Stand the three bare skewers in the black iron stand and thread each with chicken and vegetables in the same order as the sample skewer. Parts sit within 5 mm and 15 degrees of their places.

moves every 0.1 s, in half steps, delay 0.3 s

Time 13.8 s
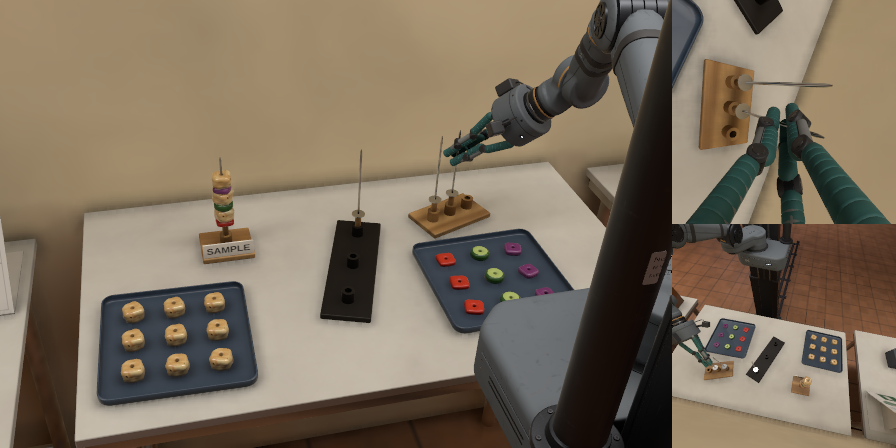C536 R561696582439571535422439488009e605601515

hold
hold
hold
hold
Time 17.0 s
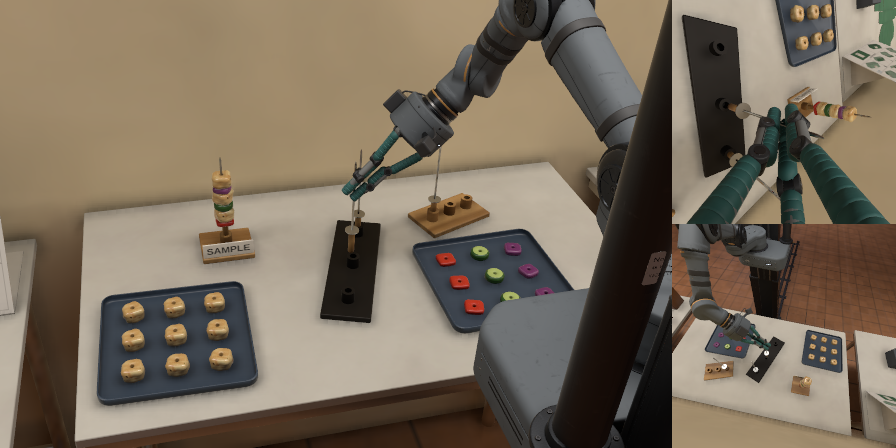C536 R509688537431571486449439439007e575594509

R500510500
R500508500
R500504500
hold
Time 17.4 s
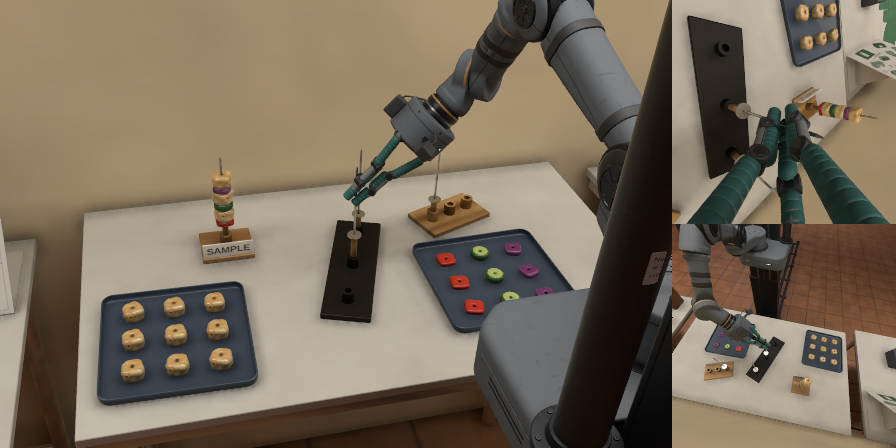C536 R510690536432572486448440439007e574594509

R500500500
hold
R500502502
R500514500
R500524500
R500522500
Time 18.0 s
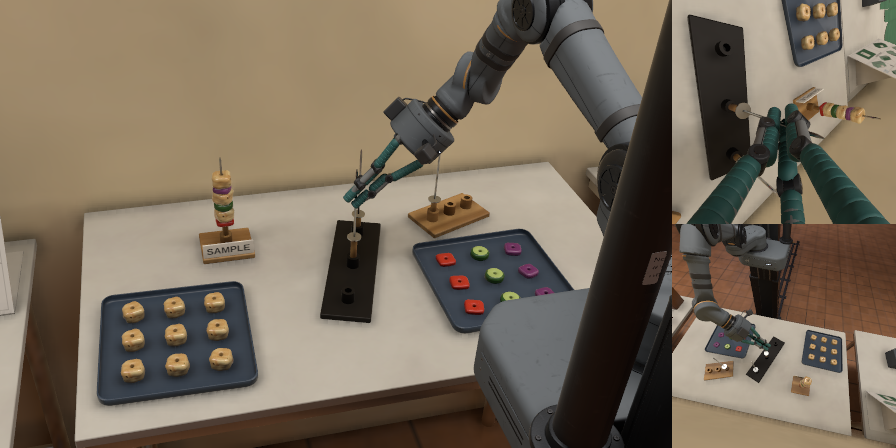C536 R510692536432572486448440440007e574595509

R502512500500500500522
R502504500
hold
hold
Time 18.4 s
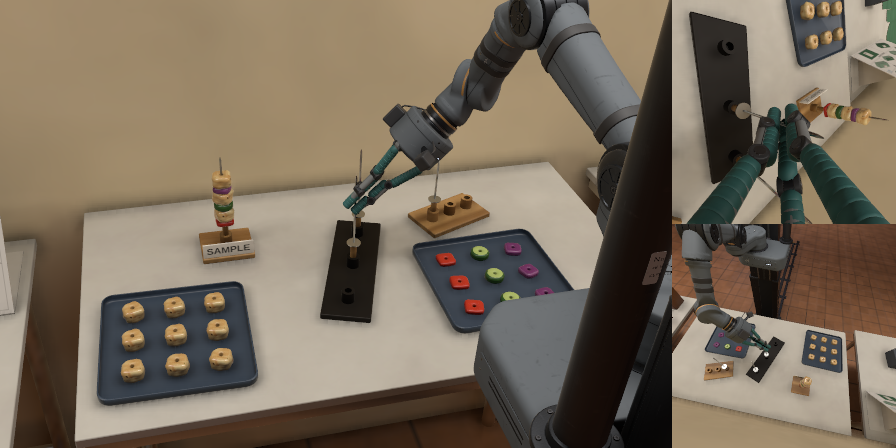C536 R510695536432572486448439439007e574598511

hold
hold
hold
hold
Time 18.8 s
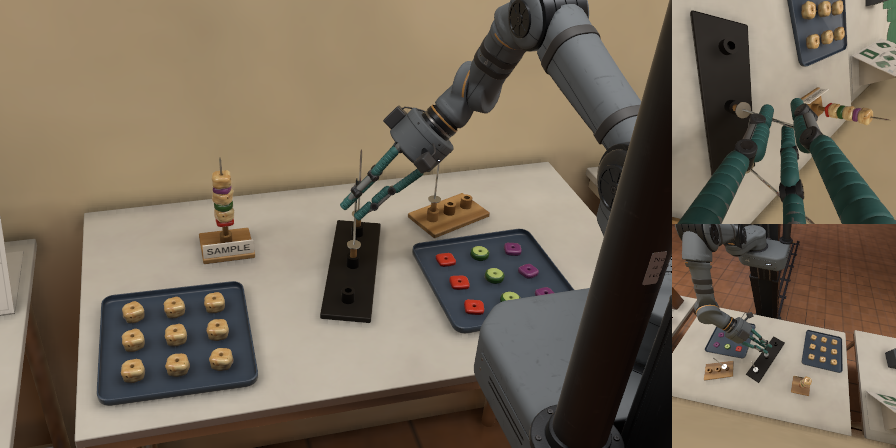C536 R510696536432572486448439439030e574598511

R520484504
R543470512
R571470522500508500500
R586482528500516500503
R591494537500520502500
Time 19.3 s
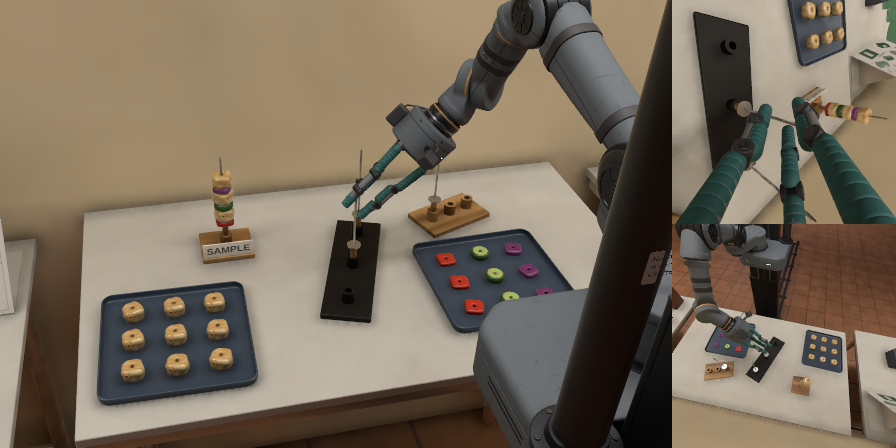C536 R512694537432572486448440439030e575597511

R587502545500524502500
R586506553500526500500
R583508558500526500500
R578508563500528500500
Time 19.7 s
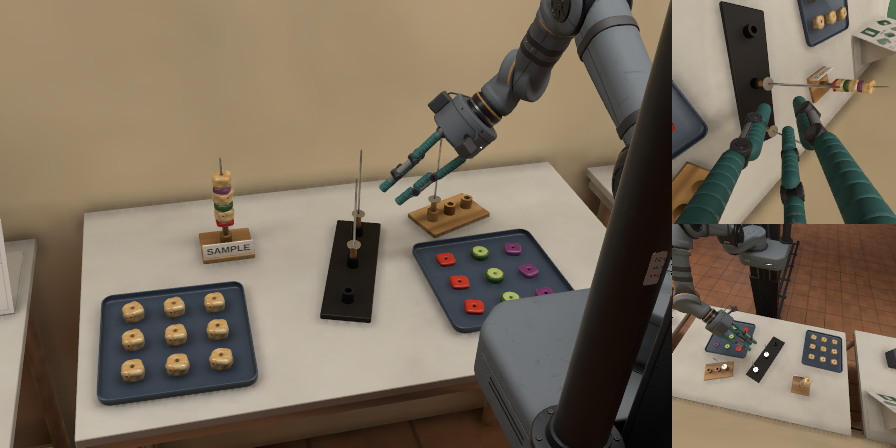C536 R531691544430571495442439446033e588593510

R575506569500528500500
R570506572500526500500
R566506573502524500500
R552506561502518500500
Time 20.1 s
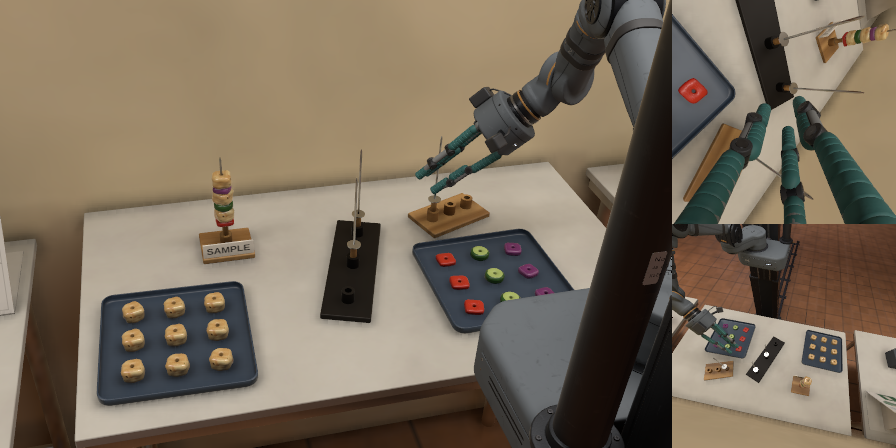C536 R548692556430571509432439459033e600594512

R538504548502510500500
R520502526
hold
hold
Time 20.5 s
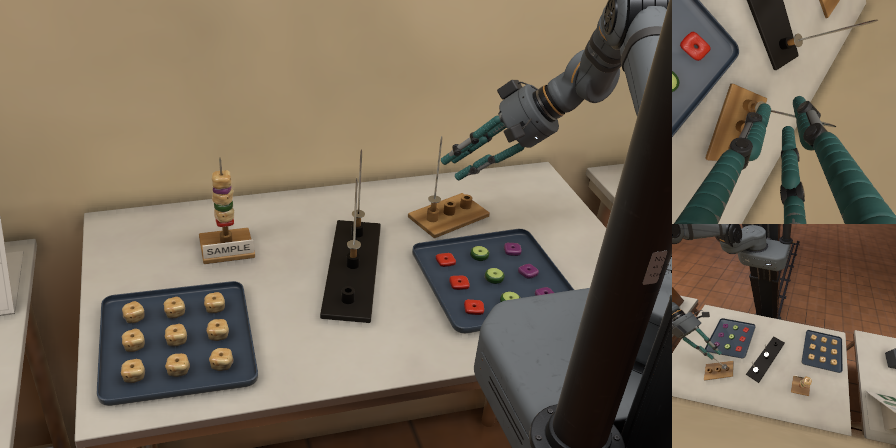C536 R561693570432571519427438469033e608599514

hold
R500500500500502500500
R495502503
R472506509
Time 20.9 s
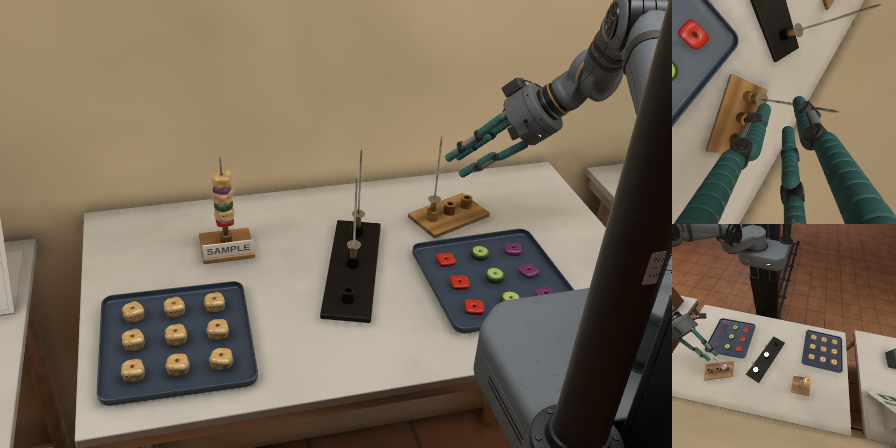C536 R563693572432571520427439469033e610601514

R448510515
R444512514
R459510513
R480504507
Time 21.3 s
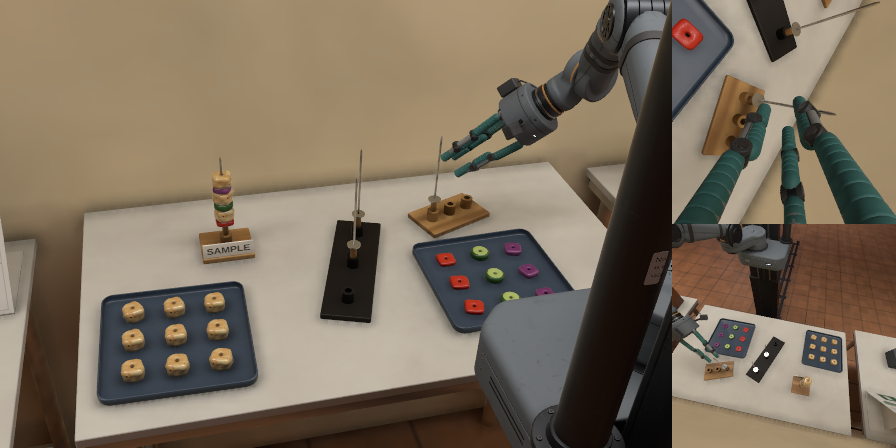C536 R559694574432571520427438470033e608602515

R496502501
hold
R500500500500500500467
hold
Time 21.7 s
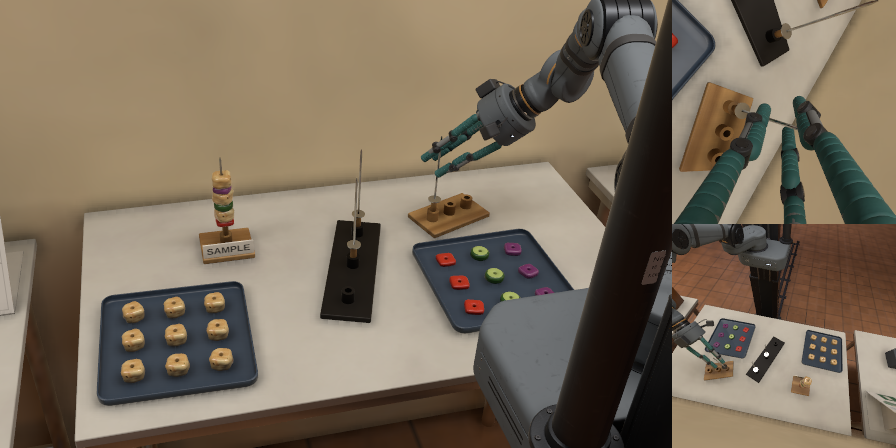C536 R552696576432571520427439470033e602605517

hold
hold
hold
hold
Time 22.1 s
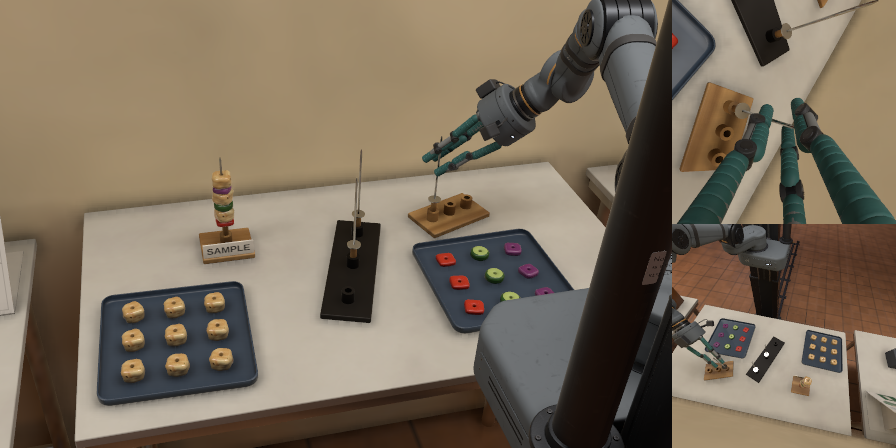C536 R552696576432571520427439470027e602605517

hold
hold
hold
hold
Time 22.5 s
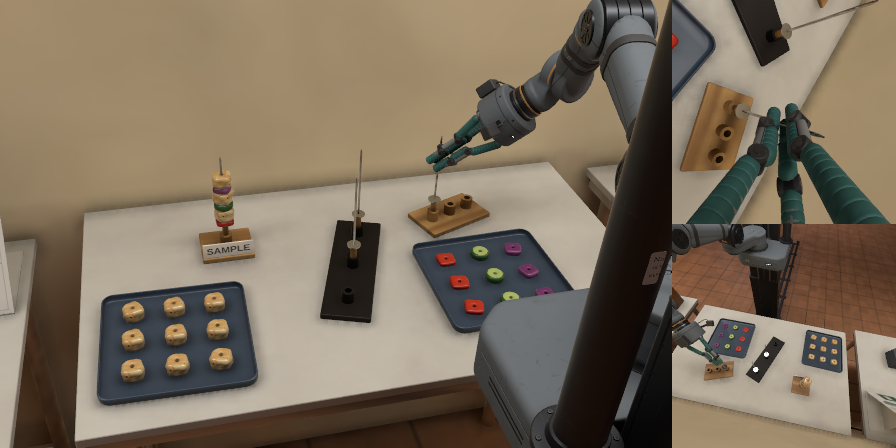C536 R552696576432571520427439470008e602605517

hold
hold
R500484500
R500468500
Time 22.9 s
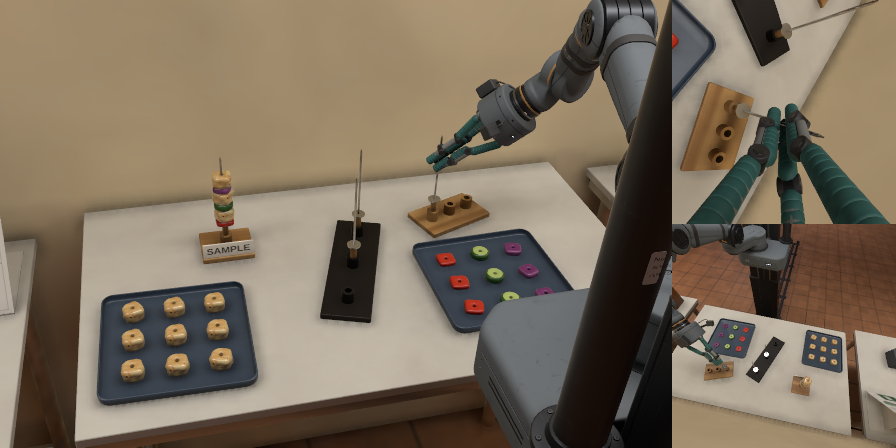C536 R552696576432571520427439470008e602605517

R500460500
R498460498
R492464490500498500500
R480470476500494500500
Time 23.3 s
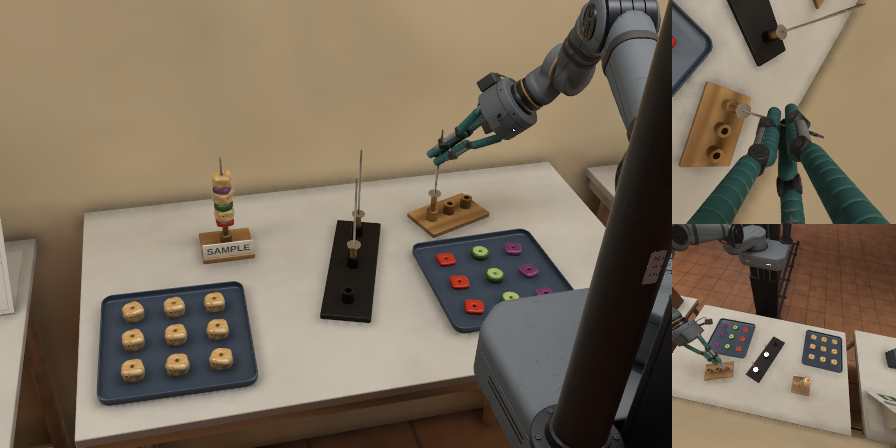C536 R552691576432571520427439470008e602602516

R463484450500484500500
R449496427500476500500
R441504416500470500500e476488487
R437504411498468500500
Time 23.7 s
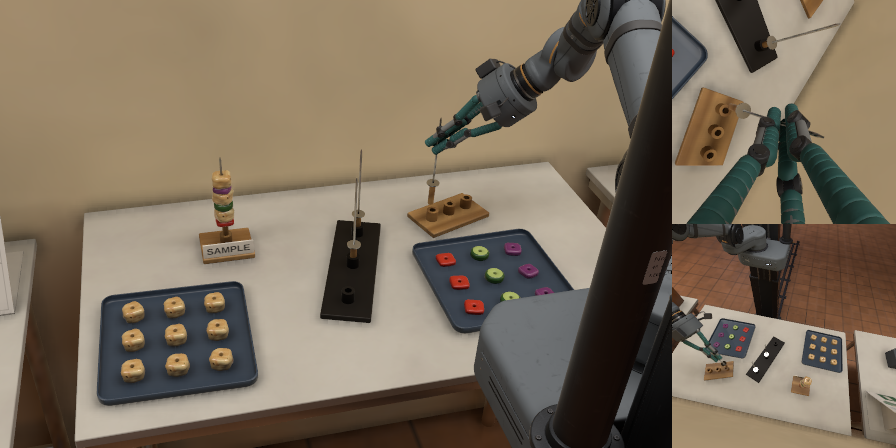C536 R549684572432571519428439468008e601596513

R440504409498466502500
R437504411498464502500
R435504413498464500500
R437504413500464500500
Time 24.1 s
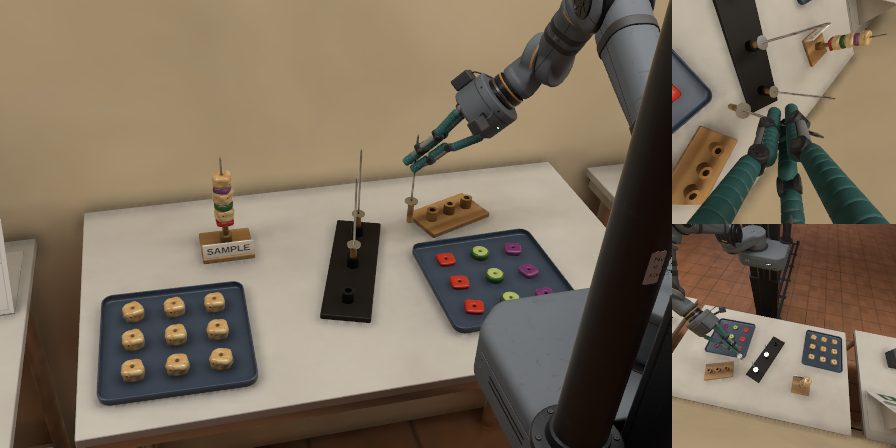C536 R538685556430571506434439455008e595592510

R439504411500464500500
R439504411498466500500
R439504411498468500500
R441506416500470500500
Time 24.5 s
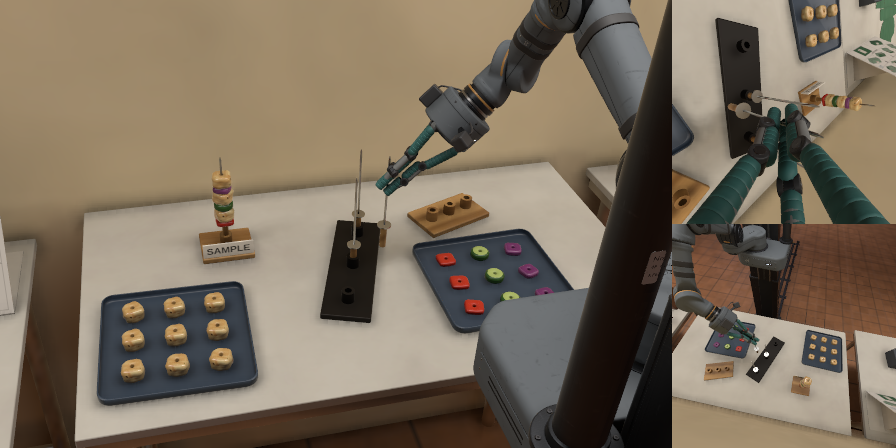C536 R522686535431571486450439438008e586591508

R450504430500478502500
R463502448500488502500
R483500472
R496500491
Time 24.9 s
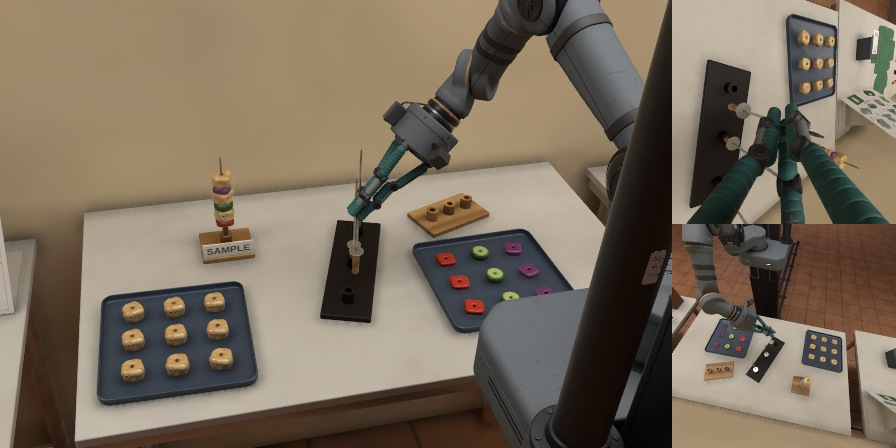C536 R511687519436571472464439429007e574590505

R502500500498500500500
hold
hold
R502506498
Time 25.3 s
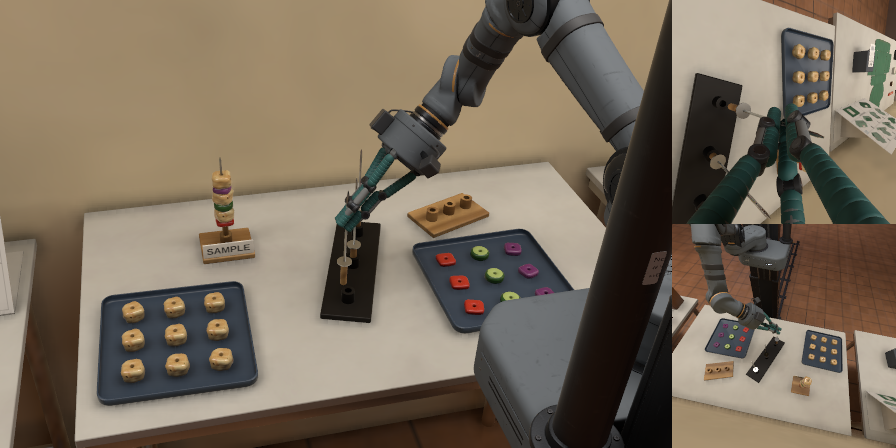C536 R506687512437571468468439427007e570589503

R507510495500500498500
R509512498
R506510499
R504510499
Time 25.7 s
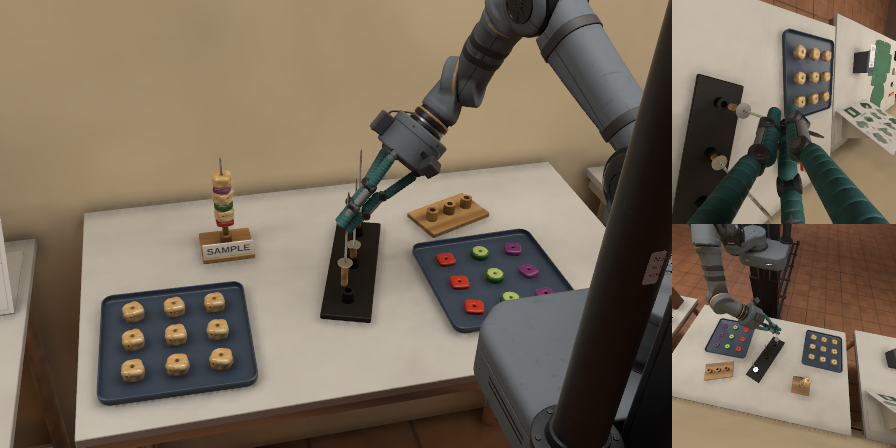C536 R506688512437571468468439428007e570590503

R502510498
R500508500
R500508500500500498500
hold
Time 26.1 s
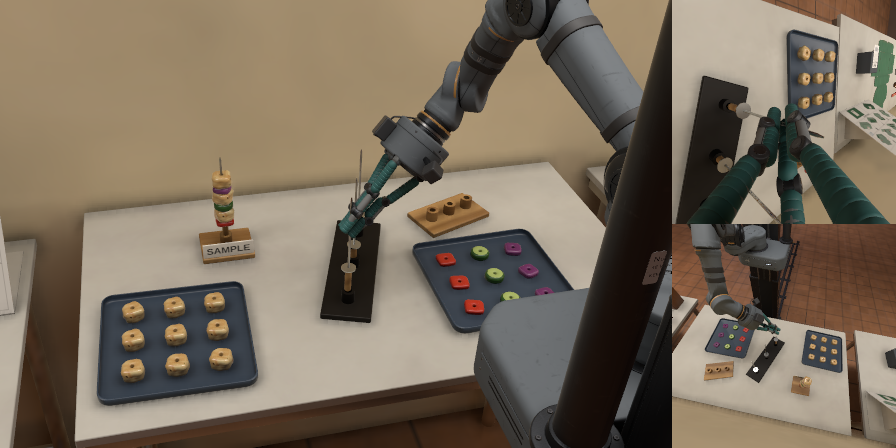C536 R507690511438571468468439428007e570591504

hold
R500500500
hold
R500502500
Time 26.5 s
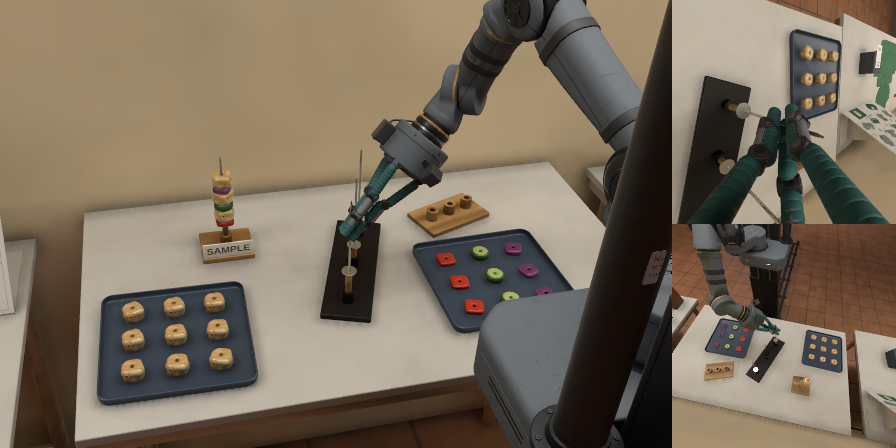C536 R508692511438572468467439428007e570592504

R500512500
R500524500
R500522500
R500512500502500500522
R500504500
R500502500500500500500
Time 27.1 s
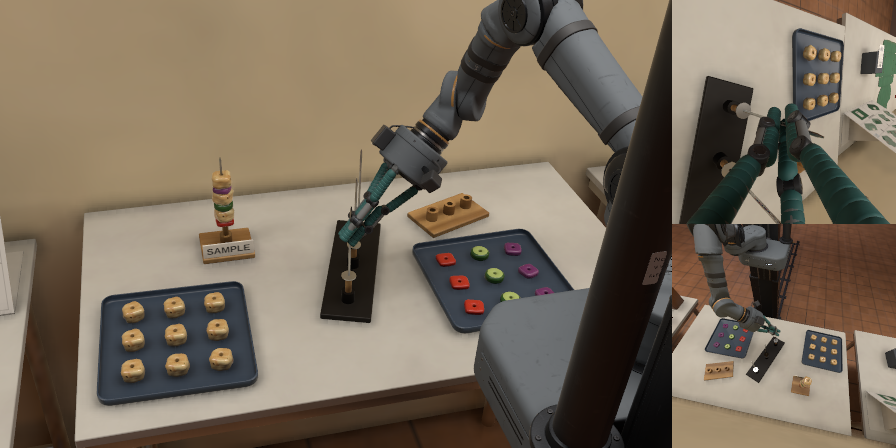C536 R507695511438572467467439428007e569594505

hold
hold
hold
hold
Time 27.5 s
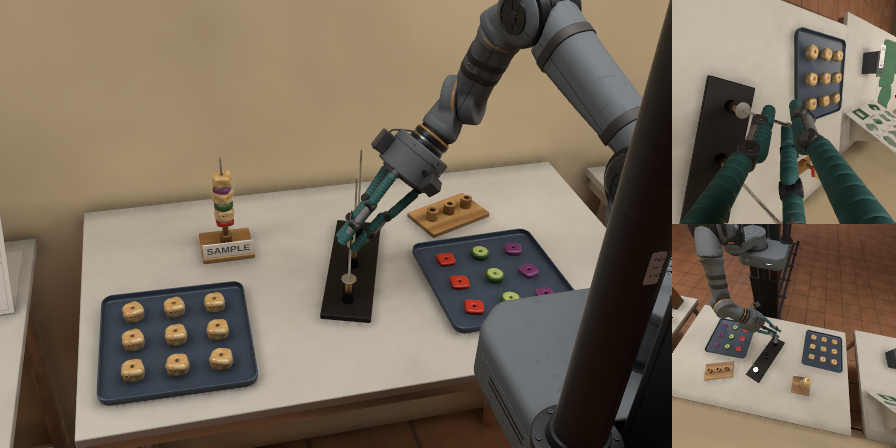C536 R507696511438572468468439427026e569595505

hold
R518484512
R540472524500500498503
R562484536504504491500
R569506544510506481505
R570526548513508474500
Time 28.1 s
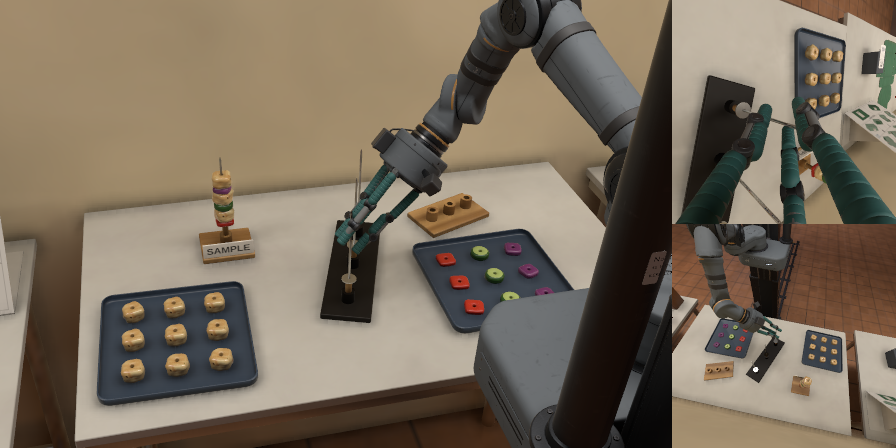C536 R508695512438572468468439427030e570594505

R566534547514510470504
R565536545514510470500
R565534545516510468504
R565534545516510468500
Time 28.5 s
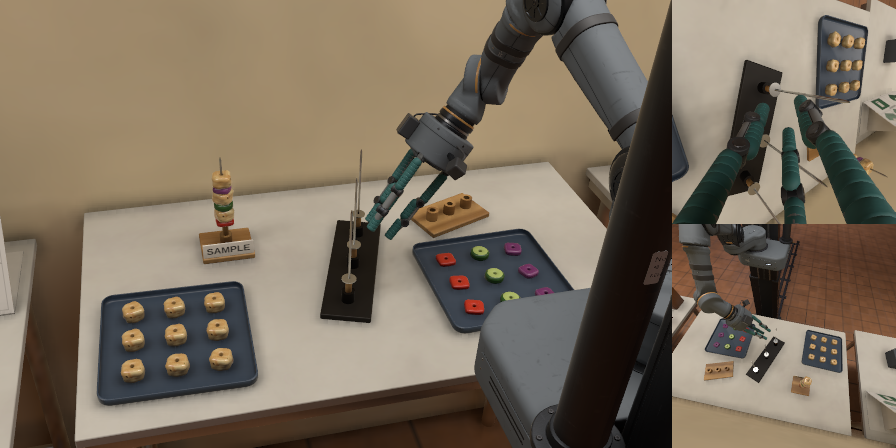C536 R523695521446580475458448426036e577590505

R563536544516510466504
R563540542515510466500
R561542542514510468504
R559552542516512468500
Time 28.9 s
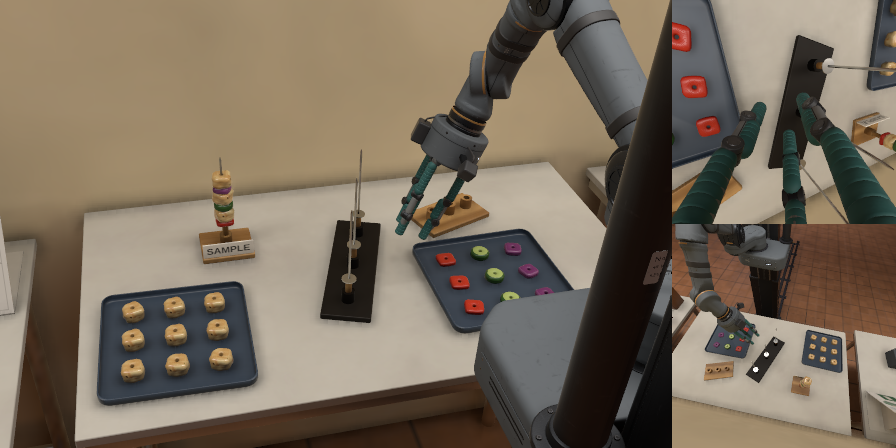C536 R537702530463592487443467425044e577588505

R556560539516510468500
R538562525512506478500
R520554514
R509532506
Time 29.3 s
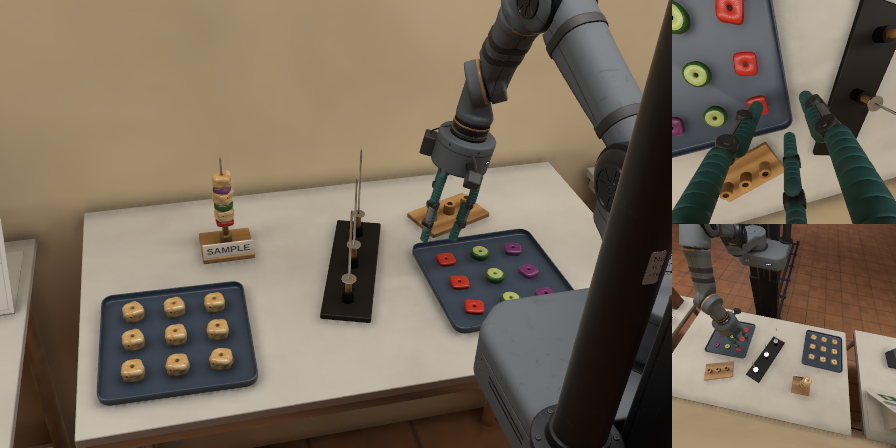C536 R550711539485599499431489428051e574591508

hold
R500500498500500498500
R498500498
hold
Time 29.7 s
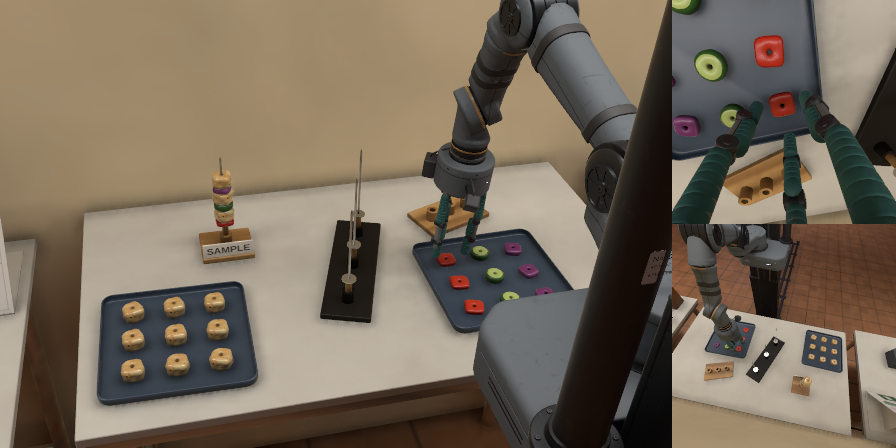C536 R556722543494600504429499430051e571598511

R500504500
R500514500
R500526498500502500500
R498528500
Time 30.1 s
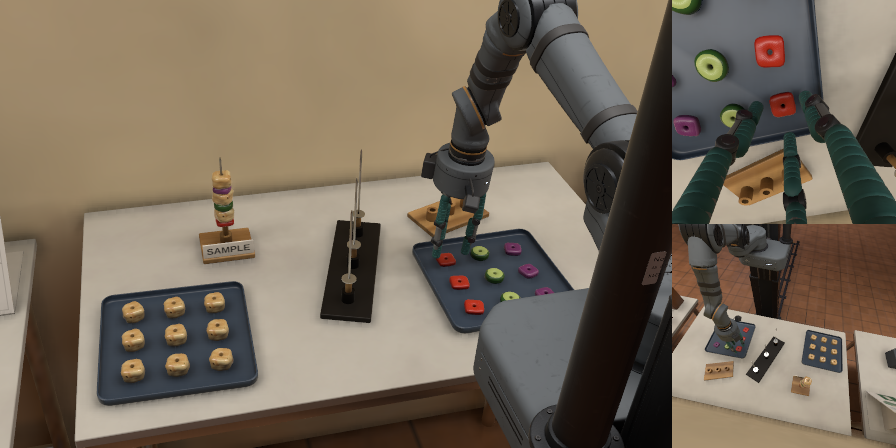C536 R556722543495600504429499430051e570598511

R498524502
R500516502502502500500
R500510500500502500477
R500504500
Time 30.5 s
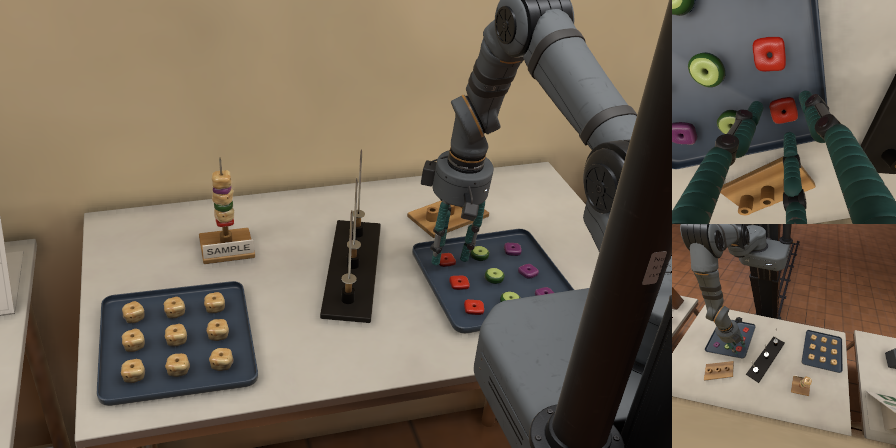C536 R556726543495600504428499430051e570602513

R500502500500498500500
hold
hold
hold
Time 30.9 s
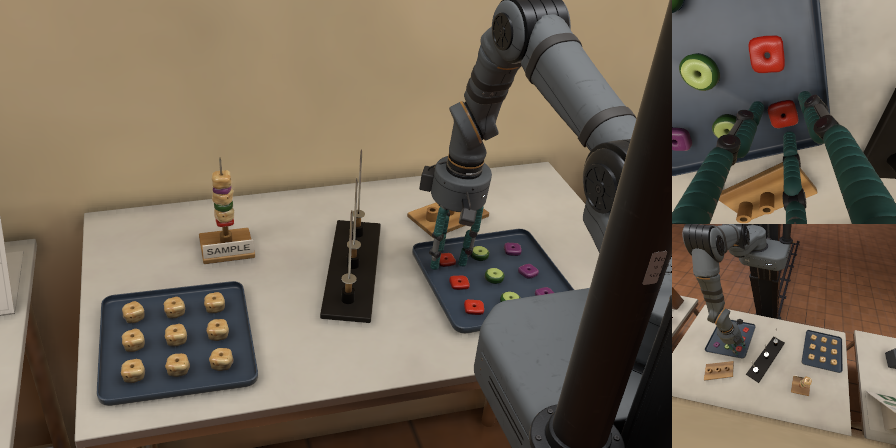C536 R556729543495600504428499431047e569604513

hold
hold
R500500500500500500493
R500500500500500500504
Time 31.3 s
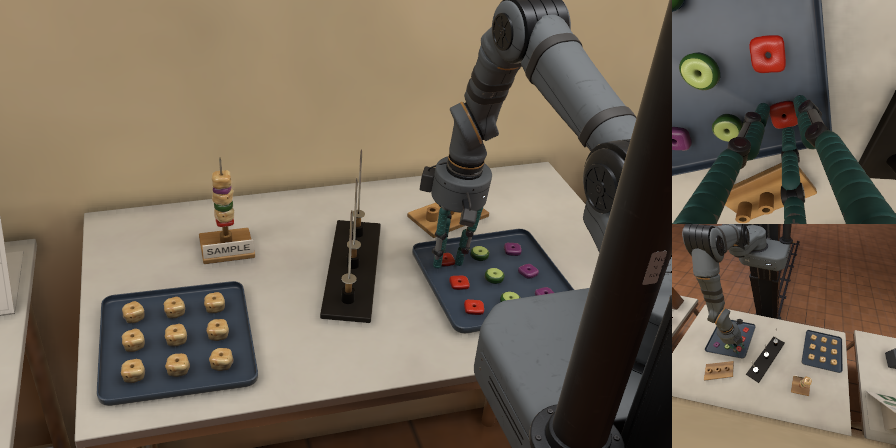C536 R556729543495600504428499430035e569604513

hold
hold
R500478498
R500452498
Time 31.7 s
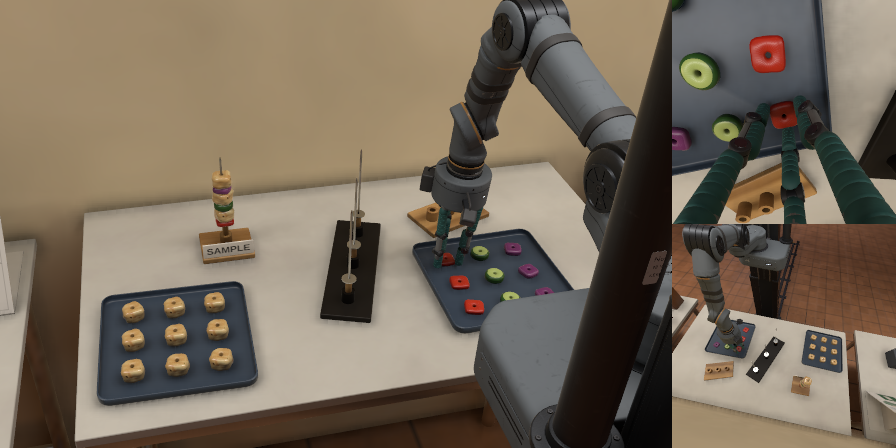C536 R556729543495600504428499430034e569604513

R493426503500504500500
R482412509500510500500
R466408518500514500500
R455414524502516500500
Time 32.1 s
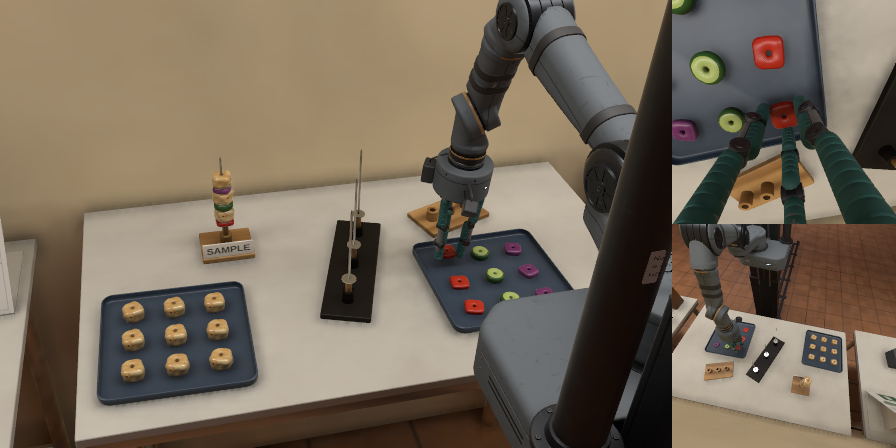C536 R556724543495600505428500430034e570600512

R448418529502516500500
R443420532502516502500
R441422534502518502500
R438426535502518500500
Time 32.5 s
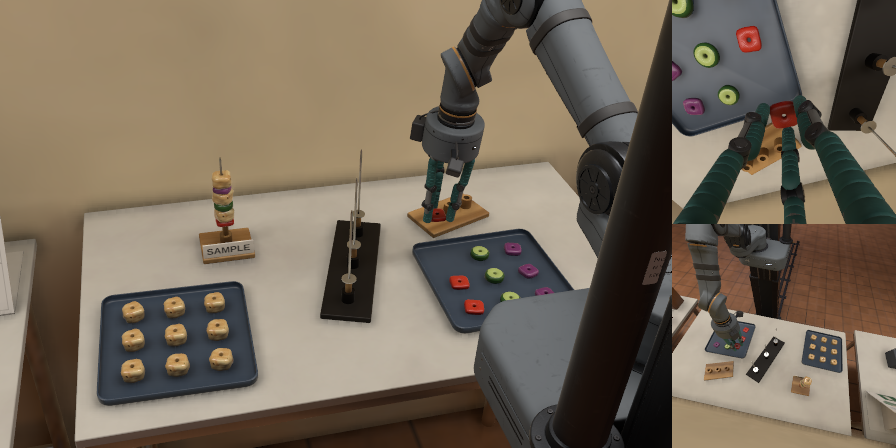C536 R550705546495600506422500437034e568588505

R432432538502516500500
R428438539502516500500
R423448542502516500500
R421458544504514503500
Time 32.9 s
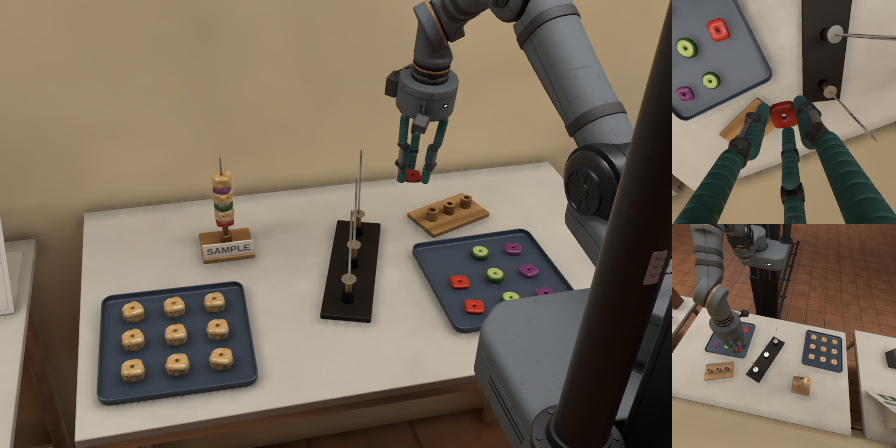C536 R536686554494599508414500449034e562584502

R429474540504510503500
R447488533502506500500
R470498519502504500500
hold
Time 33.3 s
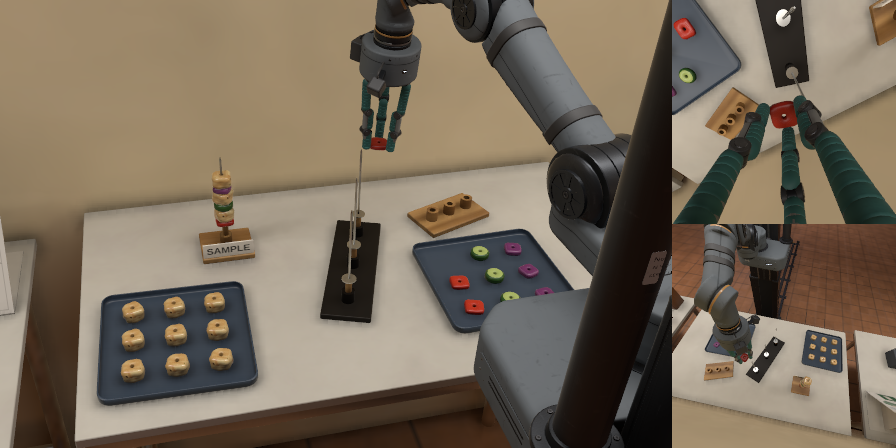C536 R522676562494599509410499457034e552592503

hold
hold
R498506489
R496512479
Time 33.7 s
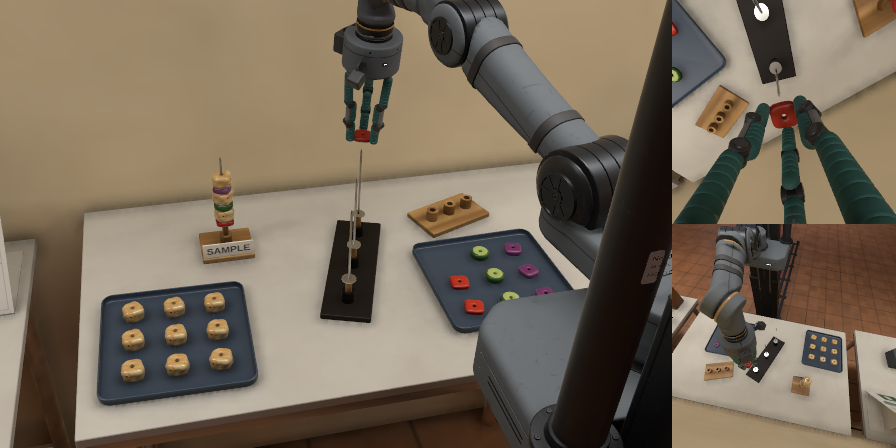C536 R514675566495599511408499460034e546602506

R496512477
R499510484
R500518492
R500528498
